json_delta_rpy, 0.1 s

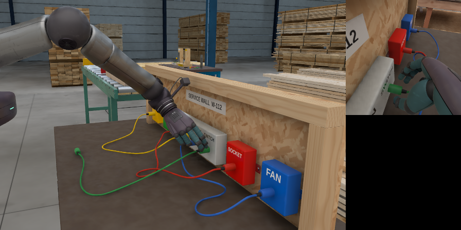R 730 75 97, 52 13 -84, 25 -97 0, 35, tips 14 21 124, 24 71 125, 6 72 125, -10 41 62, -22 40 54. Base. Camera 603 -848 412, 5 97 -23, 100 -5 0

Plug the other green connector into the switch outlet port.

{"arm": {"position": {"x": -14.3, "y": 2.6, "z": 6.0}, "rotation": {"roll": -0.2, "pitch": 0.0, "yaw": 3.1}}}
